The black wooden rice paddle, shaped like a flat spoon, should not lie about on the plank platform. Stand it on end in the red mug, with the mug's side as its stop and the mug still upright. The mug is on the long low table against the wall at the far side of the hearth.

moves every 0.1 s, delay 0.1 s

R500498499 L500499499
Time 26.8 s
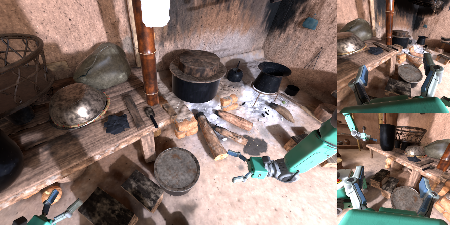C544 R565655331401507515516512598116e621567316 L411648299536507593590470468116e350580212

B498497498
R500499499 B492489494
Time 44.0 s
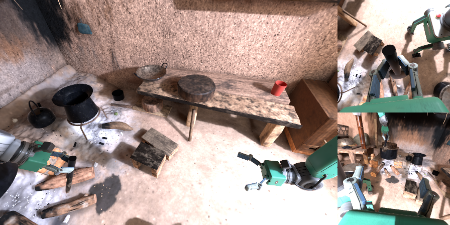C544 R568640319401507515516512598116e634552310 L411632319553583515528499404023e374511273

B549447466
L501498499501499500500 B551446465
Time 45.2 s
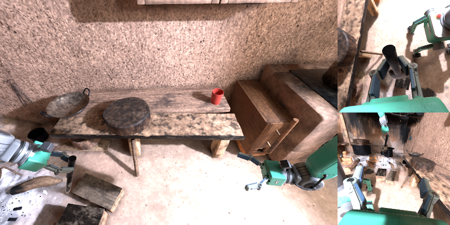C544 R568640318401507515516512598116e637552312 L411632319554583515528499404023e376511277

B554441462
B554442462
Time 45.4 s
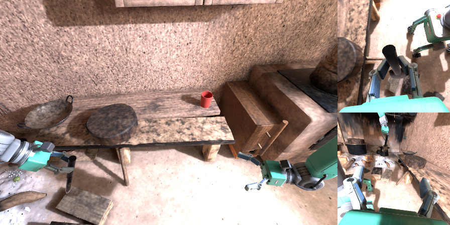C544 R568640318401507515516512598116e637552312 L411632319554583515528499404023e376511277

B553443463
B553444464
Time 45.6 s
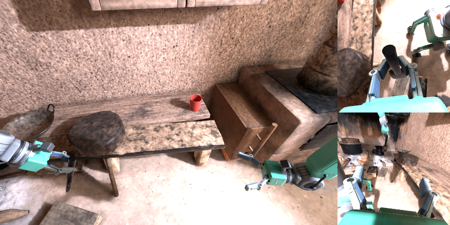C544 R568640318401507515516512598116e636552311 L411632319554583515528499404023e376511277

B552444464
B550445465
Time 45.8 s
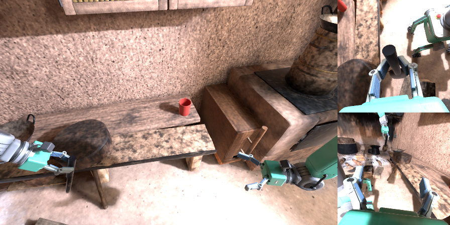C544 R568640318401507515516512598116e636552311 L411632319553583515528499404023e376511277

B549447466
B548449467
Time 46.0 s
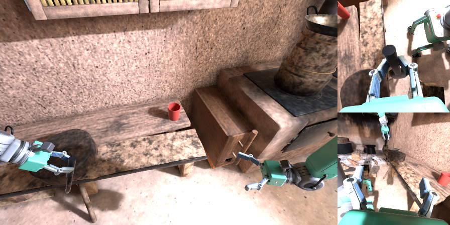C545 R568640318401507515516512598116e636552311 L411632319554583515528499404023e376511277

B546451467
B544452468
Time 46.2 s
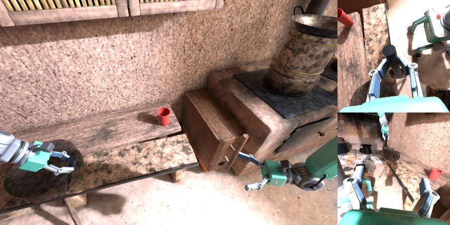C544 R568640318401507515516512598116e636552311 L411632319553583515528499404023e375511276

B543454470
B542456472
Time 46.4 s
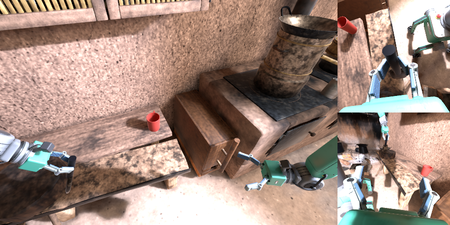C544 R568640318401507515516512598116e636552311 L411632319553583515528499404023e375511276

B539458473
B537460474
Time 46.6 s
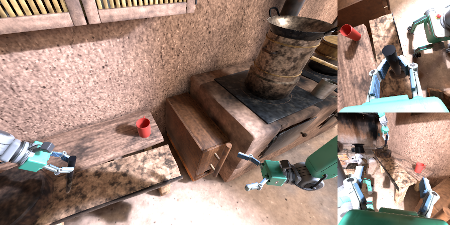C545 R568640318401507515516512598116e635552311 L411632319553583515528499404023e375511276

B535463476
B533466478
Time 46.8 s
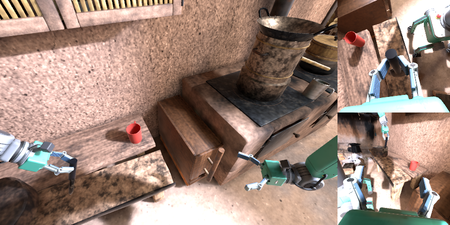C544 R568640318401507515516512598116e635552311 L411631319553583515528499404000e374511275

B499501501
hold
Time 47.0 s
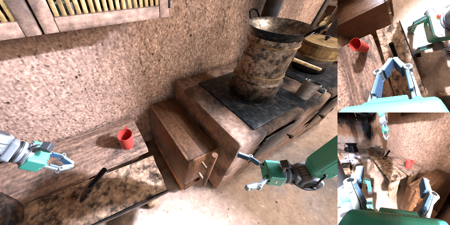C545 R568640318401507515516512598116e631552309 L411631318553583515528499404000e371511270

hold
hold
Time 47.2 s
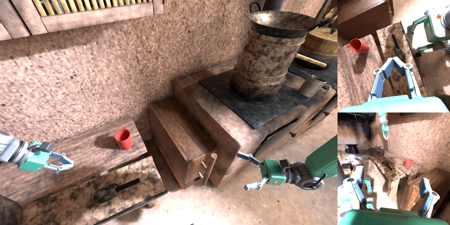C544 R565639319401507515515511598116e631551312 L408631318553583516528500404000e369512273

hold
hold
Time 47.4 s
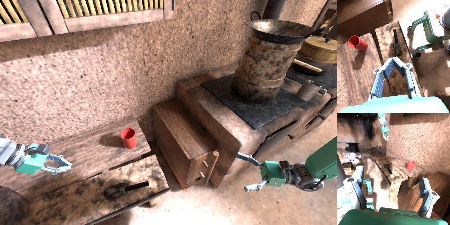C544 R568639319401508515516511598116e635552311 L410632319554582516528500404000e373512273

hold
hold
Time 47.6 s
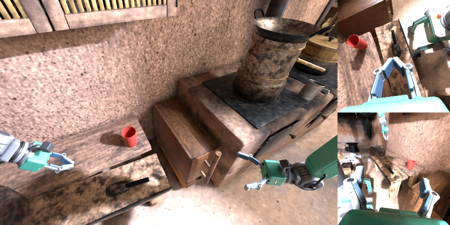C544 R569640319401507515516512598116e635552310 L412632319554583515528499404000e374511273

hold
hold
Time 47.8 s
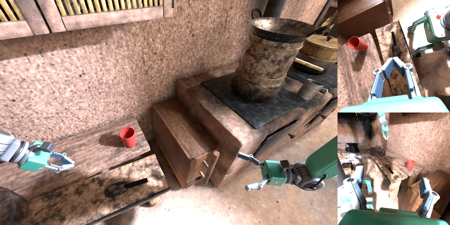C544 R568640318401507515516512598116e632552310 L411631319553583515528500404000e372511272

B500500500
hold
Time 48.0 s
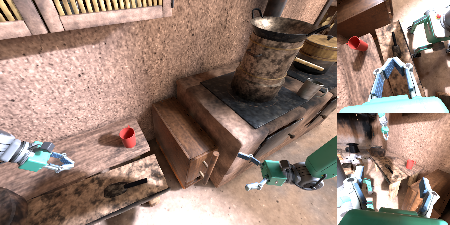C544 R568640318401507515516512598116e633552310 L411631319553583515528499404000e372511272

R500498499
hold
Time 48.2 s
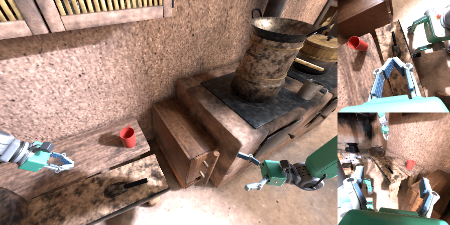C544 R568640318401507515516512598116e633552310 L411632319553583515528499404000e373511272

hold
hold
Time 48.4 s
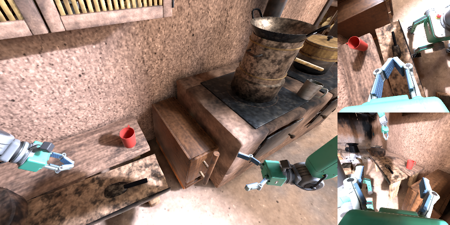C544 R568640318401507515516512598116e633552310 L411631319553583515528499404000e373511272

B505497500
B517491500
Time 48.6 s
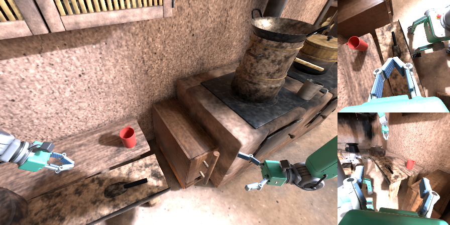C544 R568640319401507515516512598116e633552310 L411631319553583515528500404000e373511272

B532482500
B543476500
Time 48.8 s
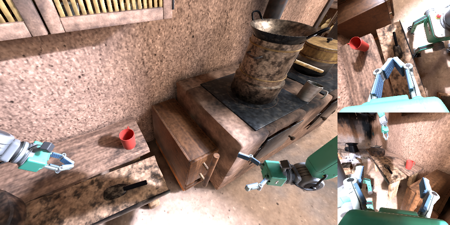C544 R569639319401507515516511598116e635552311 L411632320554583516528500404000e374511274

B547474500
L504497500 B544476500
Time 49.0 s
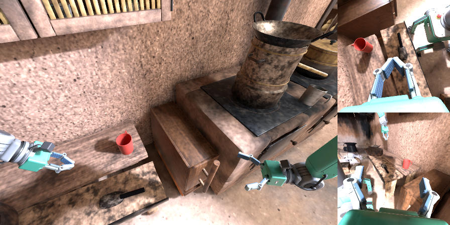C544 R569640319401507515516512598116e633552307 L411632319553583515528499404000e373511270

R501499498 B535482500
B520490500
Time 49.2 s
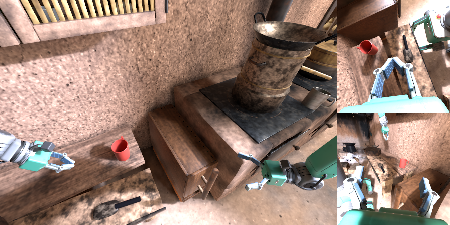C545 R568640318401507515516512598116e632552309 L411631318553583515528499404000e372511271

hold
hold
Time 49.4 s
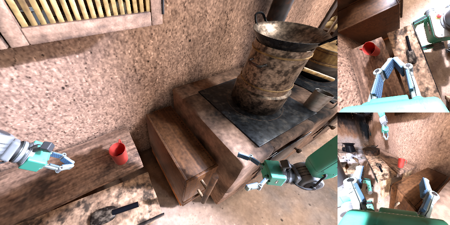C545 R567641318401507515515512598116e631552309 L410631318553583515528499404000e371511271

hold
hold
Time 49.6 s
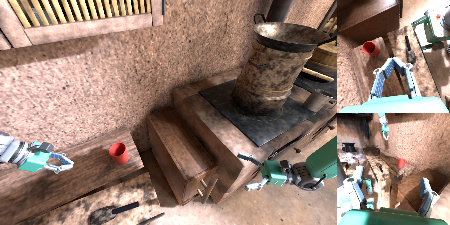C544 R568640318401507515516512598116e633552310 L410631319553583515528500404000e372511272

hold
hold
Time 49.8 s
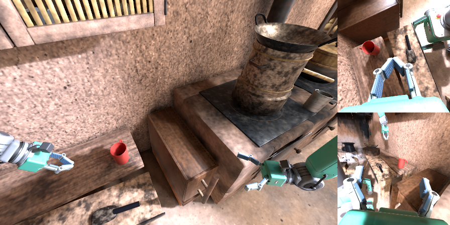C544 R568640318401507515516512598116e633552310 L411632319554583515528499404000e373511272

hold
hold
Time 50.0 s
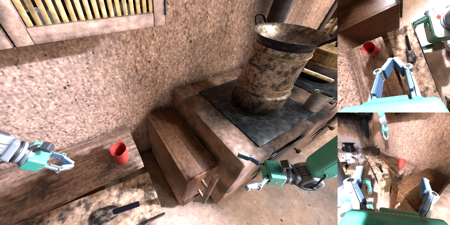C544 R568640318401507515516512598116e633552310 L411631319553583515528500404000e373511272

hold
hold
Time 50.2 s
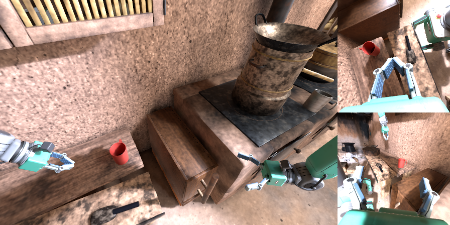C544 R568640318401507515516512598116e633552310 L411631319553583515528500404000e373511272

L503503498
L507509496500500501514
L515520493499500502500
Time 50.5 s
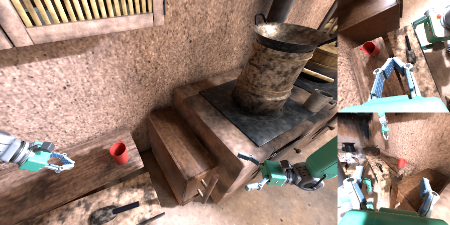C544 R568640318401507515516512598116e633552310 L412633318553583515528499404000e373512273

L521529491499500504526
L528538488499500504500
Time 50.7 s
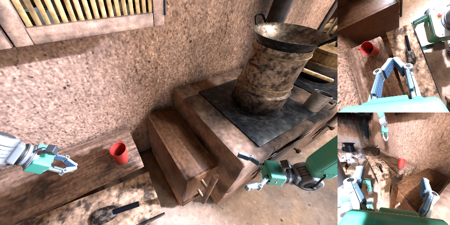C544 R568640318401507515516512598116e633552310 L415637317552584514528499404016e374516276

L531542487499499505512
L533544486499499505500
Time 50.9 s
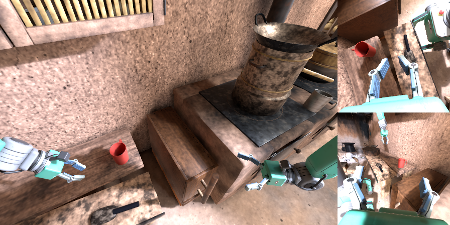C544 R568640318401507515516512598116e633552310 L421646315549586514528499404030e376524279

L533544486499499505512
L532544487499499505500
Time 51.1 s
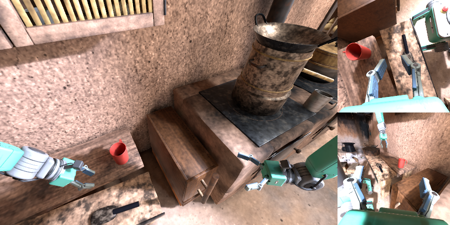C544 R568640318401507515516512598116e633552310 L428655312546588513529499404042e378532282

L532544487499500505513
L532544487499500505500
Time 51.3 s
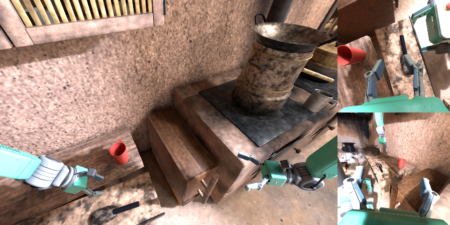C544 R568640318401507515516512598116e633552310 L435664310542590512529499404053e382541285

L532544487499500505500
L530545489499499505500
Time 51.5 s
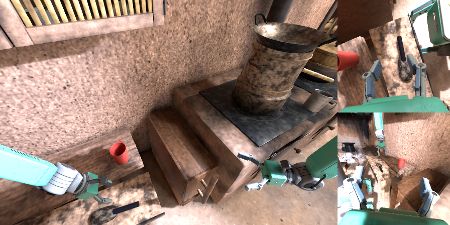C544 R568640318401507515516512598116e633552310 L441674307539591511529499404062e388550288

L527545493499499505500
L522542497500499504500
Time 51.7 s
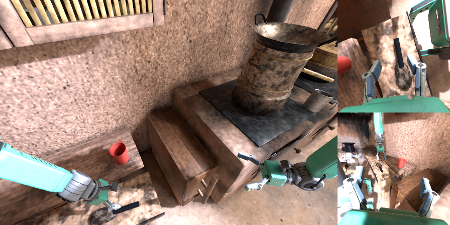C544 R568640318401507515516512598116e633552310 L448683305536593510530499404062e394559289

L516536501
L509525501500500501500
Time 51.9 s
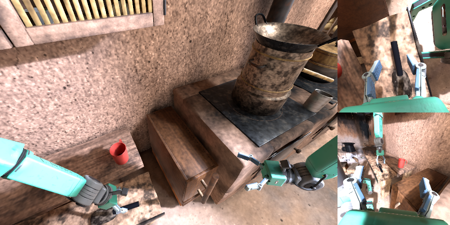C544 R568640318401507515516512598116e633552310 L452692305533594510530500405062e400566289

L505515501
L502506500
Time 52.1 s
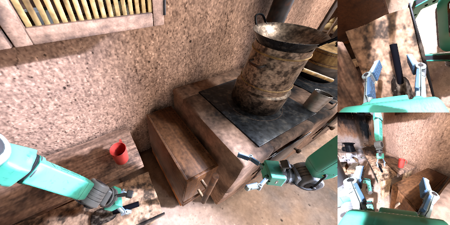C544 R568640318401507515516512598116e633552310 L454698306533594510530500405062e403569289

hold
hold
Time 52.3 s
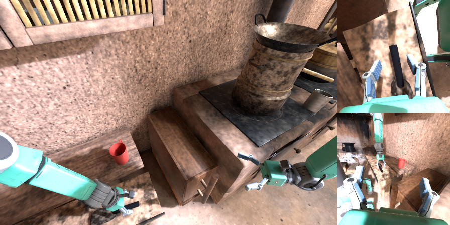C544 R568640318401507515516512598116e633552310 L454698306533594510530500405062e403570289

hold
hold
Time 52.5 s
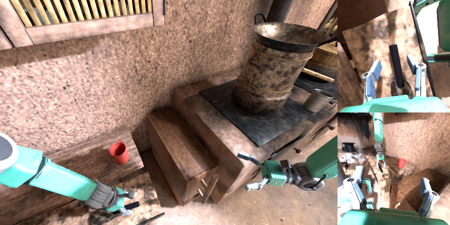C544 R568640318401507515516512598116e633552310 L454698306533594510530500405062e403570289

hold
L500498500
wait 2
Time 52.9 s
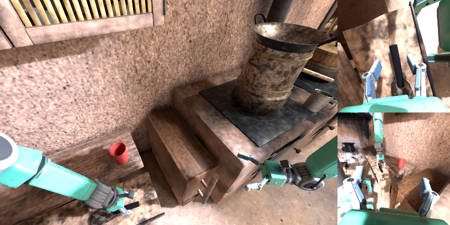C544 R568640318401507515516512598116e633552310 L454698306533594510530500405062e403570289

hold
L500505500
L501512500
